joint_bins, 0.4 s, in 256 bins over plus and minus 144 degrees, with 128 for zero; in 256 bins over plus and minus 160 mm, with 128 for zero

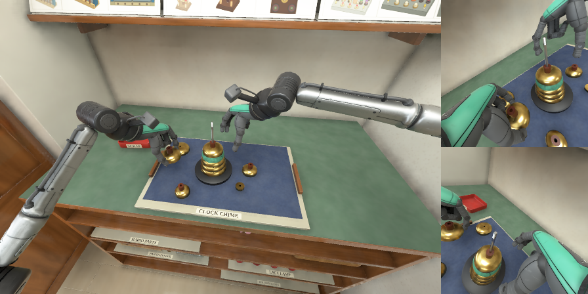R joints 98 46 -92 104 71 -52 55, 570 -56 148, -7 27 -96, 97 25 0, 78, tips 15 0 125, 24 93 125, 6 93 125, -10 40 66, -21 39 60. L joints 38 31 -21 110 48 -83 20, 543 126 110, -9 -24 -97, -94 33 0, 33, tips 16 -14 124, 15 -80 125, 6 -45 63, -10 -43 56, -22 -42 51. Torso joints 245. Base. Camera 163 -4 484, 74 -4 -68, -5 -100 1

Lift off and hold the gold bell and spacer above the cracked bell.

128 128 128 128 128 128 128 207 128 128 128 128 128 128 128 128 128 128 128 128 128 128 128 125 129 128 127 128 132 125 49 128 125 127 128 130 128 128 128 128 128 128 128 128 128 128 128 128 128 128
